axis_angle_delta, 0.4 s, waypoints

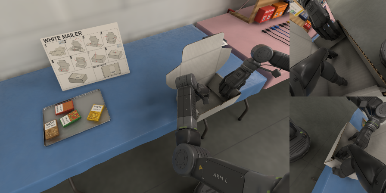R 466 -99 810, 0 -8 -100, -5 100 -8, 37, tips 15 22 123, 21 74 125, 4 75 125, -12 79 122, -28 73 109. L 509 53 775, 1 -2 -100, -14 99 -2, 94, tips 15 8 124, 20 -100 126, 4 -103 124, -12 -105 121, -28 -100 104. Base. Camera 141 470 1454, 60 -20 -77, -39 -92 -6

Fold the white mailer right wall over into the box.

right position: 0.0 -0.6 -0.2; rotation: 0.95 -0.05 0.30 2.2; gripper: 2.8; thumb: 0.0 0.4 0.0; index: 0.0 -0.5 0.0; middle: 0.0 -0.5 0.0; ring: 0.0 0.0 0.0; little: 0.0 -0.4 0.0
left position: -0.1 0.2 -0.6; rotation: 0.89 0.30 0.35 1.3; gripper: 9.6; thumb: 0.0 0.1 0.0; index: 0.0 -0.4 -0.1; middle: 0.0 -0.1 0.1; ring: 0.0 0.0 0.0; little: -0.1 -0.3 -0.2
base: 0.0 0.0 0.0
